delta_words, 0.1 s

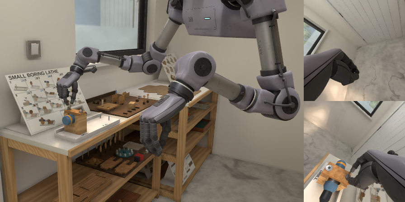R -367 335 1225, -1 100 -1, -56 -1 -83, 6, tips 15 31 125, 22 61 125, 5 44 74, -11 40 66, -27 37 60. L 23 280 621, 8 99 -14, 96 -4 28, 0, tips 15 -41 124, 21 -51 125, 5 -50 125, -11 -51 122, -29 -52 109. Base. Camera 493, 1 25 97, 100 -4 0

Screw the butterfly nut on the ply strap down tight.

R left 2 up 2 near 1 tipnear 1 ccw 30 close 1t500500500i500499501m500500500r500500500l500501500 L near 1 tipaway 0t500497498i500503499m500501500r500500500l500500500 B500500500
